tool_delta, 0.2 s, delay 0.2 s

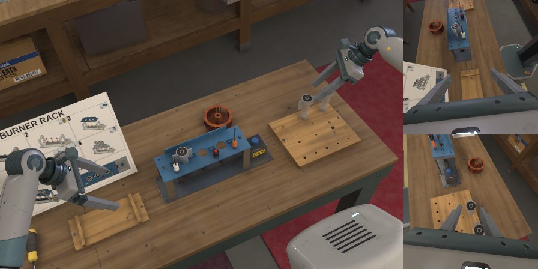R 330 998 957, -57 82 1, 2 0 100, 56. L -326 965 582, 51 83 23, 41 0 -91, 120. Base. Camera 1162, -5 78 62, 100 6 0

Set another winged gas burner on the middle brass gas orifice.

R501501532500500500500 L500500500500500500500 B500500500
